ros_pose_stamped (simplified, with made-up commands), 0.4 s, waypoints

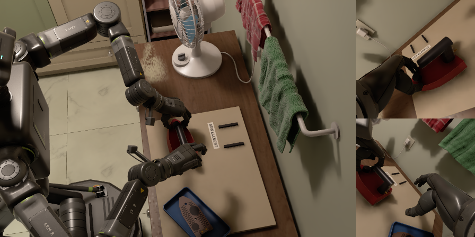R 511 -170 158, 34 18 -92, 82 43 38, 80, tips 15 -1 125, 24 94 125, 6 94 125, -10 40 66, -22 39 59. L 498 36 74, 0 0 -100, -100 2 0, 37, tips 15 -20 124, 23 -73 125, 6 -73 125, -10 -41 66, -22 -39 59. Camera 422 -836 1343, 6 58 -82, 98 -19 -6
right_pose: {position: {x: 0.5113, y: -0.1699, z: 0.1578}, orientation: {x: 0.506, y: 0.840, z: 0.168, w: 0.100}}
right_gripper: {position: 0.0796}
right_thumb: {thumb_x: 0.0149, thumb_y: -0.0007, thumb_z: 0.1246}
right_index: {index_x: 0.0239, index_y: 0.0938, index_z: 0.1255}
right_middle: {middle_x: 0.0060, middle_y: 0.0939, middle_z: 0.1253}
right_ring: {ring_x: -0.0098, ring_y: 0.0399, ring_z: 0.0661}
right_little: {little_x: -0.0217, little_y: 0.0395, little_z: 0.0593}
left_pose: {position: {x: 0.4977, y: 0.0359, z: 0.0736}, orientation: {x: -0.699, y: 0.715, z: 0.001, w: 0.002}}
left_gripper: {position: 0.0374}
left_thumb: {thumb_x: 0.0151, thumb_y: -0.0205, thumb_z: 0.1243}
left_index: {index_x: 0.0232, index_y: -0.0727, index_z: 0.1249}
left_middle: {middle_x: 0.0061, middle_y: -0.0731, middle_z: 0.1250}
left_ring: {ring_x: -0.0097, ring_y: -0.0405, ring_z: 0.0657}
left_little: {little_x: -0.0217, little_y: -0.0389, little_z: 0.0591}

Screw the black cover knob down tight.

right_pose: {position: {x: 0.5113, y: -0.1698, z: 0.1579}, orientation: {x: 0.506, y: 0.840, z: 0.168, w: 0.099}}
right_thumb: {thumb_x: 0.0150, thumb_y: -0.0006, thumb_z: 0.1246}
right_index: {index_x: 0.0239, index_y: 0.0940, index_z: 0.1254}
right_middle: {middle_x: 0.0060, middle_y: 0.0941, middle_z: 0.1253}
right_ring: {ring_x: -0.0098, ring_y: 0.0398, ring_z: 0.0661}
right_little: {little_x: -0.0216, little_y: 0.0395, little_z: 0.0594}
left_pose: {position: {x: 0.4923, y: 0.0458, z: 0.1057}, orientation: {x: -0.703, y: 0.711, z: -0.014, w: 0.016}}
left_gripper: {position: 0.0775}
left_thumb: {thumb_x: 0.0151, thumb_y: 0.0010, thumb_z: 0.1243}
left_index: {index_x: 0.0239, index_y: -0.0942, index_z: 0.1250}
left_middle: {middle_x: 0.0061, middle_y: -0.0942, middle_z: 0.1252}
left_ring: {ring_x: -0.0097, ring_y: -0.0401, ring_z: 0.0652}
left_little: {little_x: -0.0215, little_y: -0.0389, little_z: 0.0592}
